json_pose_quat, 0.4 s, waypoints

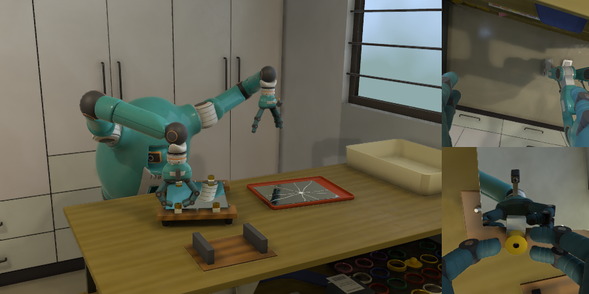R 601 -231 65, 1 -1 -100, 47 88 0, 29, tips 0 -24 129, 12 23 131, -12 22 130. L 270 450 171, -1 0 -100, 0 -100 0, 126, tips 0 75 145, 12 -74 147, -12 -74 147. Base. Camera 1829 -1001 640, -77 59 -26, 61 79 0
{"right": {"position": [0.601, -0.231, 0.065], "rotation": [0.006, 0.240, 0.971, -0.002], "gripper": 0.029, "thumb": [0.000, -0.024, 0.129], "index": [0.012, 0.023, 0.131], "middle": [-0.012, 0.022, 0.130]}, "left": {"position": [0.270, 0.450, 0.171], "rotation": [0.001, -1.000, 0.000, 0.004], "gripper": 0.126, "thumb": [0.000, 0.075, 0.145], "index": [0.012, -0.074, 0.147], "middle": [-0.012, -0.074, 0.147]}, "base": [0.000, 0.000, 0.000]}

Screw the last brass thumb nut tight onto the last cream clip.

{"right": {"rotation": [0.008, 0.041, 0.999, -0.005]}}
